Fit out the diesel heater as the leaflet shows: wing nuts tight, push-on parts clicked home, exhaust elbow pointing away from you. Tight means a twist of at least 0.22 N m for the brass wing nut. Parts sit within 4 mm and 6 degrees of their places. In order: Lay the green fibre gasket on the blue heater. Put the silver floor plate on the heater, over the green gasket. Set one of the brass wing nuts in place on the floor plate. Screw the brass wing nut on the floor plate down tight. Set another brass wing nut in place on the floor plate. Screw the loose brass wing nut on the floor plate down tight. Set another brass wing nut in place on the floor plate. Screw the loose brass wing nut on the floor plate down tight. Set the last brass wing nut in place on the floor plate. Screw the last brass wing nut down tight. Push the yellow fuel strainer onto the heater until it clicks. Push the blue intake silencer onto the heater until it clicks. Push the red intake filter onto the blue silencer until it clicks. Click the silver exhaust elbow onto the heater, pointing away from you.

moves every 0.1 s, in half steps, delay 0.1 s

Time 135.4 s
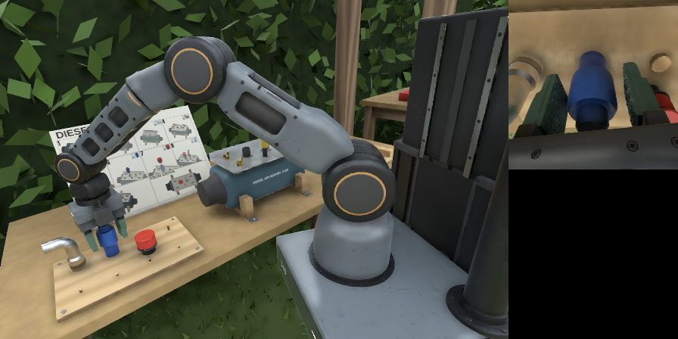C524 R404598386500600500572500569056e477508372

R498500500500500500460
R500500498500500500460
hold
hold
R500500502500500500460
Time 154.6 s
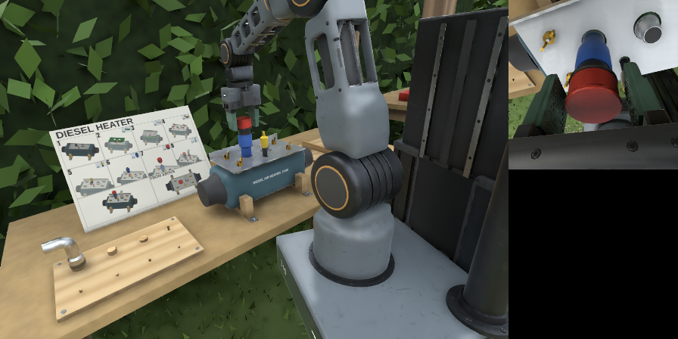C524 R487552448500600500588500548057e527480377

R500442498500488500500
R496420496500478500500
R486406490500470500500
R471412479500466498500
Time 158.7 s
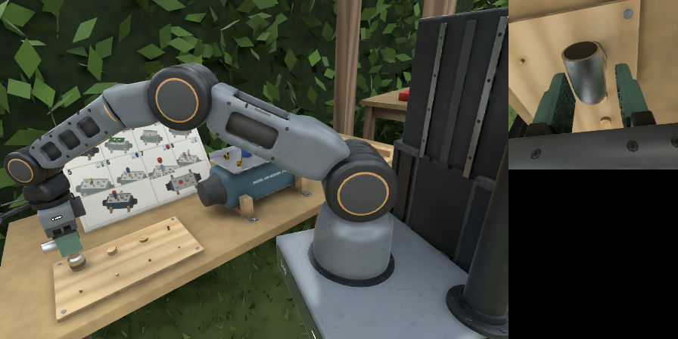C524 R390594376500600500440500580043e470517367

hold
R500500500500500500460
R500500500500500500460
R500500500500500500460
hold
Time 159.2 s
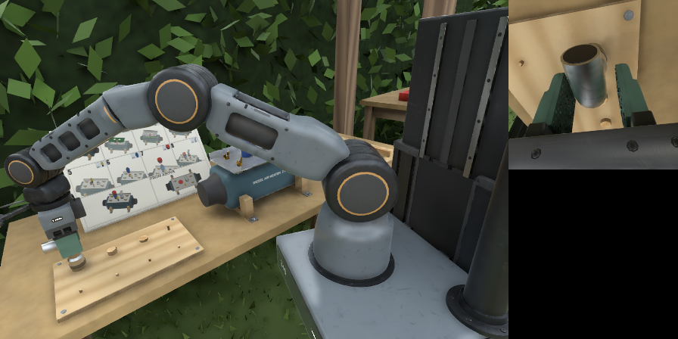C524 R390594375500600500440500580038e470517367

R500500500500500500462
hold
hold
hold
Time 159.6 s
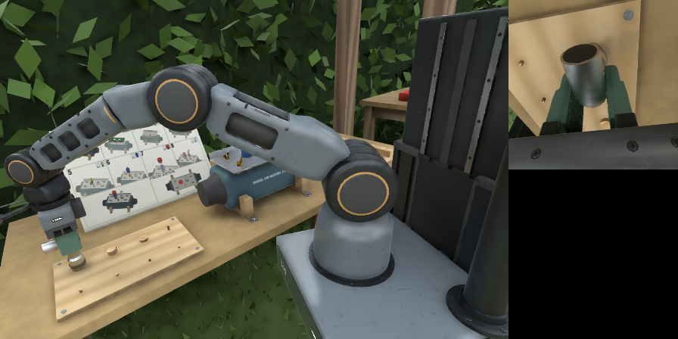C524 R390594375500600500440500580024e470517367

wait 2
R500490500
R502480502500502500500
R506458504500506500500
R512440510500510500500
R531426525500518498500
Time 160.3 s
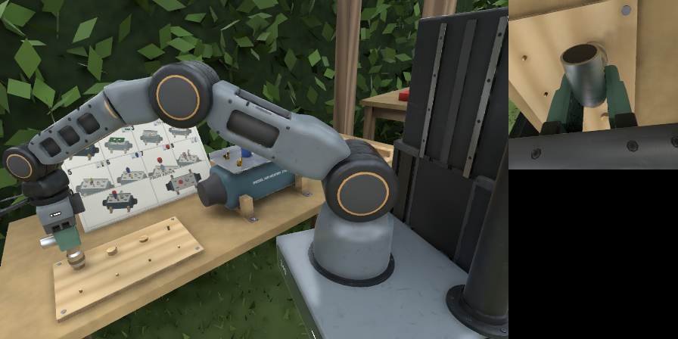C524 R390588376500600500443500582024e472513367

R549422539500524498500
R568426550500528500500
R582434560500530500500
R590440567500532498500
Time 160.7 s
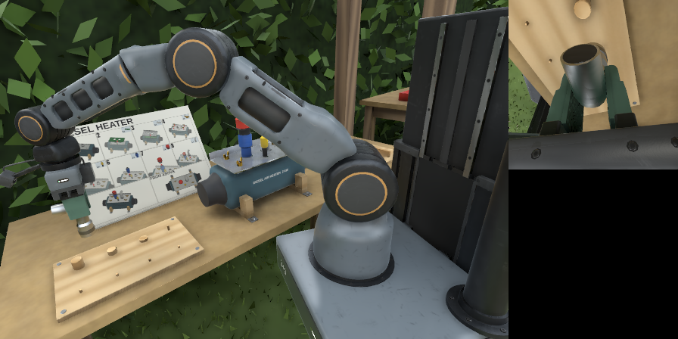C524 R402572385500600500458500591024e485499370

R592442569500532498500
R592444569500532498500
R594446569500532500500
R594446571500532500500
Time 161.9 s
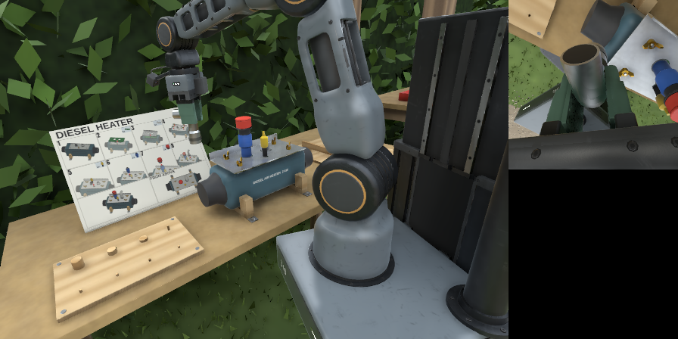C524 R461538428500600500528500596024e525479372

R592446573500532498500
R594450573500532498500
R596456573502532500500
R594472573502532500500
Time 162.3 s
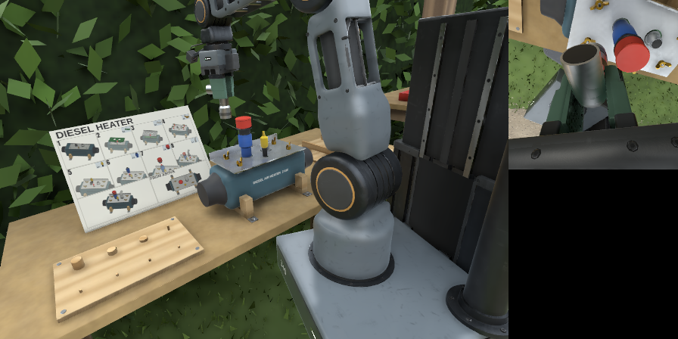C524 R481527443500600499549501587024e529479374

R590494569500530498500
R574526556500528498500
R555554542500526500500
R533578525500524500500
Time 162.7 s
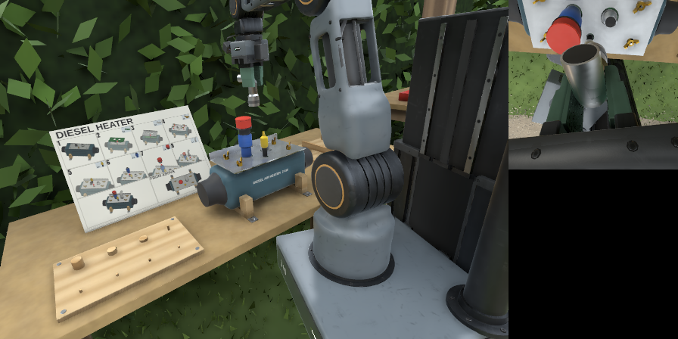C524 R498528455500600499567500574024e530480378

R516592514500524498500
R506588504502522498500
R502574500502520500500
R500552500500514500500
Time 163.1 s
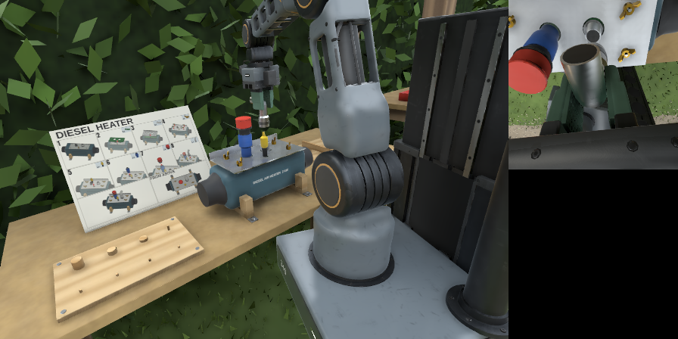C524 R502546458501600500578500562024e530481380

R498530500500508500500
R500512500
hold
hold
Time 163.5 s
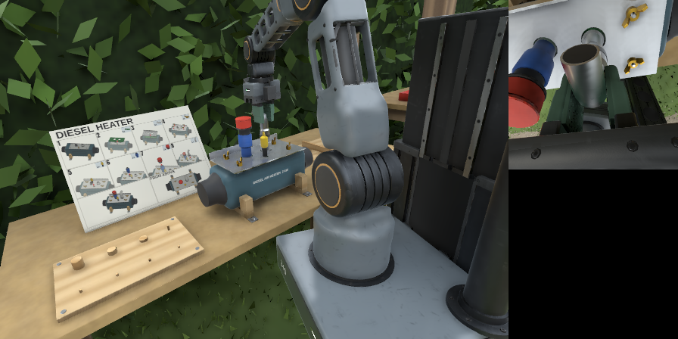C524 R502552458500600500582500558024e530481381

hold
R498500500
R498504500
R498508500500498500500
R500512500
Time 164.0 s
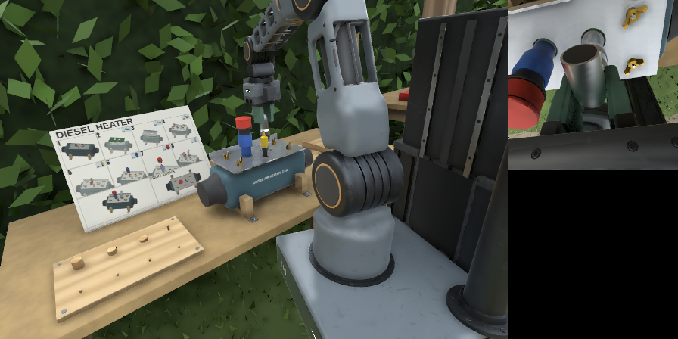C524 R502553458500600500581500558024e529481382

R500512500
R500512498
R500510498
R500510500
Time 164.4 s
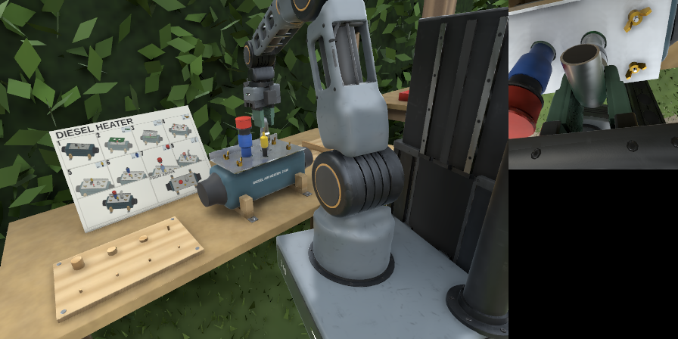C524 R502556458500600500581500559024e529481382

R500512500
R500512500
R500512500
R500512500
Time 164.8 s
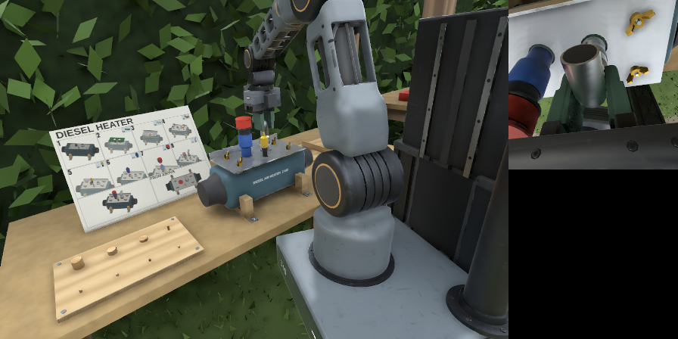C524 R501558458500600500581500559024e529481383

R500512500
R500510500
R500510500
R500510500
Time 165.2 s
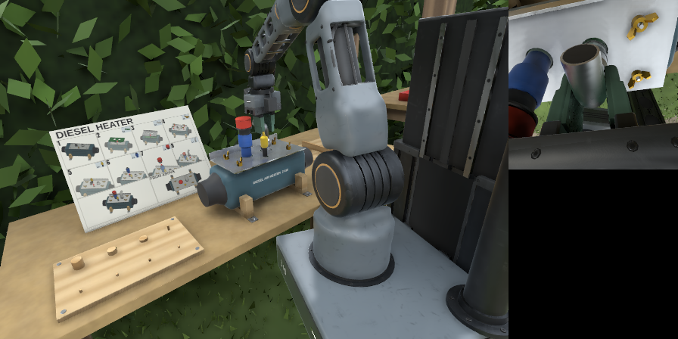C524 R502561458500600500581500559024e529482384

R500510500
R500514500
R500520500
R500524500
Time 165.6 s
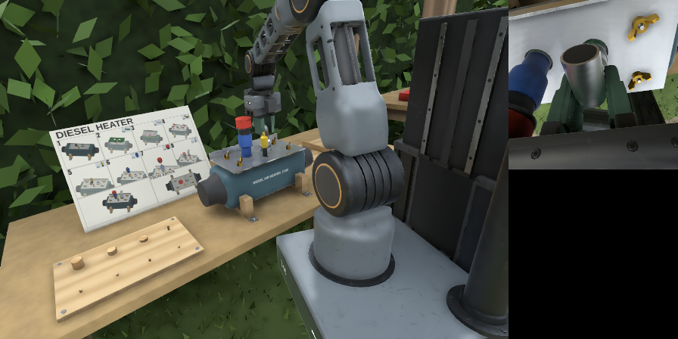C524 R502561458500600500581500559024e529482384

R500530500
R500534500
R498502502500500500500
R500500500
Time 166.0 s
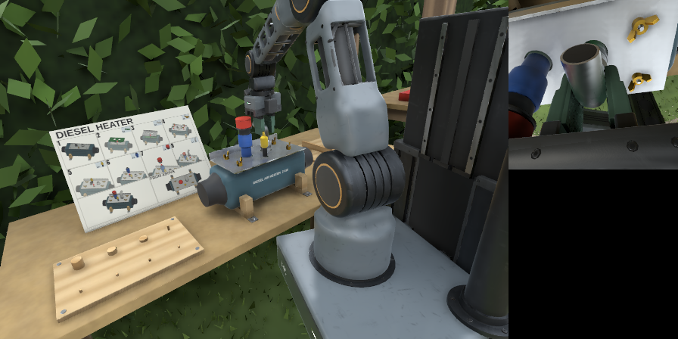C524 R502561458500600501581500559024e529482384

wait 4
R500498498498500498500
R500496498
hold
hold
R500500500500500500500
hold
hold
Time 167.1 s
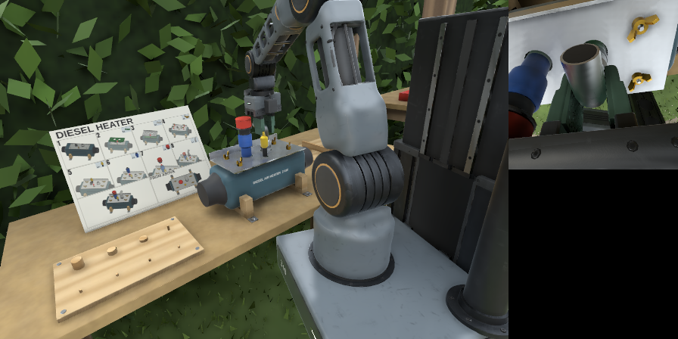C524 R502561458500600500581500558024e529482384

hold
R500500500500500500514
hold
hold
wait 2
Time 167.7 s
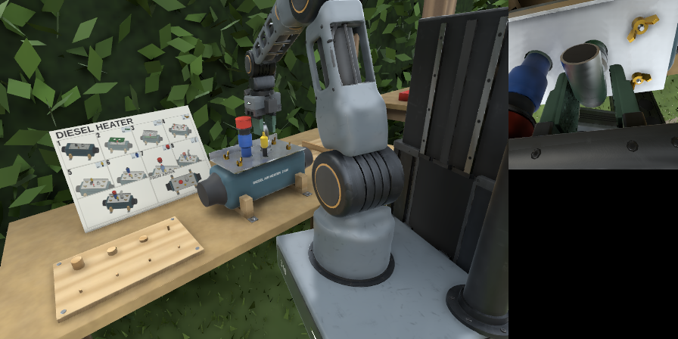C524 R502561458500600500581500558038e529482384

hold
R500496498
R500486498
R500472500
R500452502
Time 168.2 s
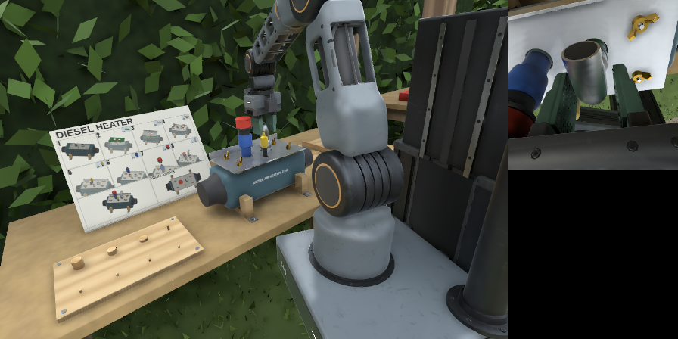C524 R502559458500600500581500558038e529481383

R500434502498500500500
R500418500
R498410500500500500540
R498408500500500500540
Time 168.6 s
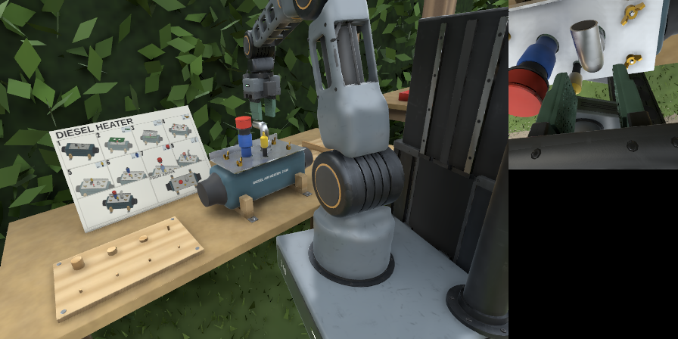C524 R502544458500600500581500558038e530480380

R500418500500500500540
R500442502500500500540
R500466502500500500540
R500486500500500500539
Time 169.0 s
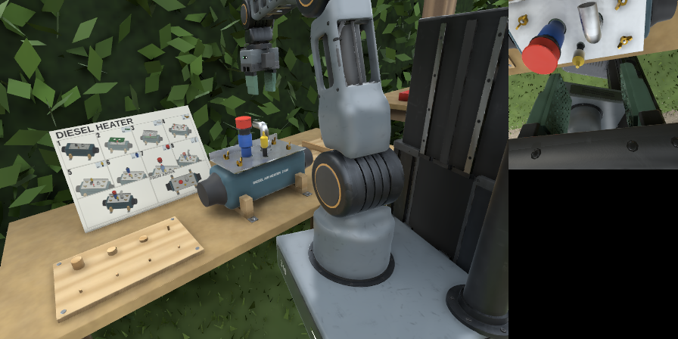C524 R501529458500600500581500558060e530480379

R500496500
hold
hold
hold
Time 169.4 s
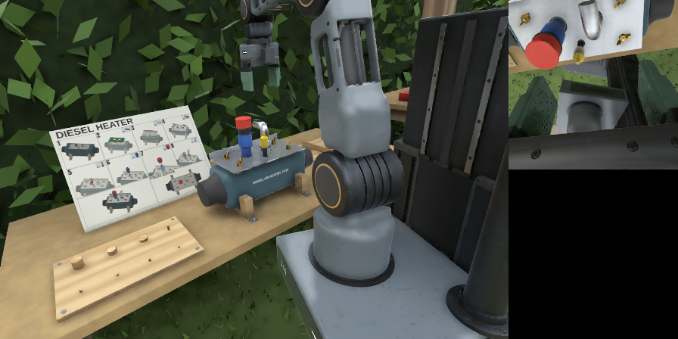C524 R501528458500600500581500558091e530480379

hold
hold
hold
hold
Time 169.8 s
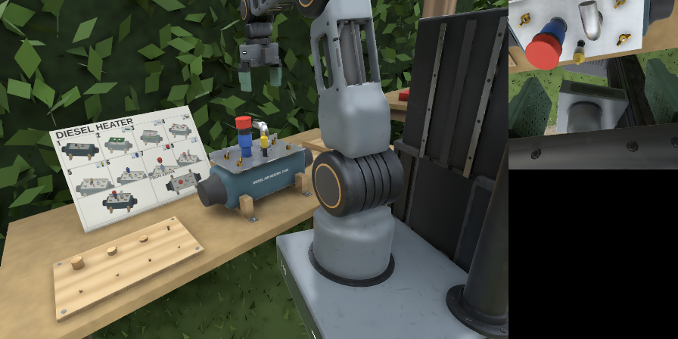C524 R501528458500600500581500558094e530480379

hold
hold
hold
hold
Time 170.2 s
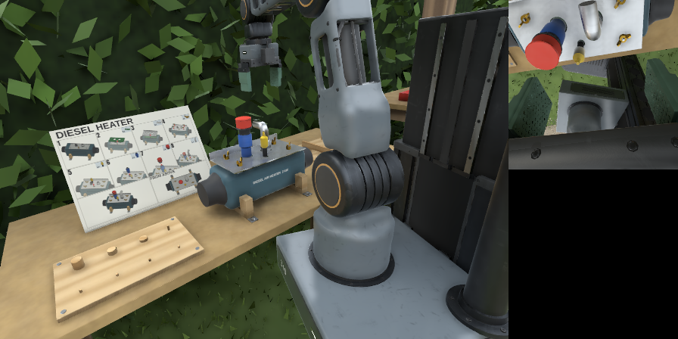C524 R501528458500600500581500558094e530480379

done
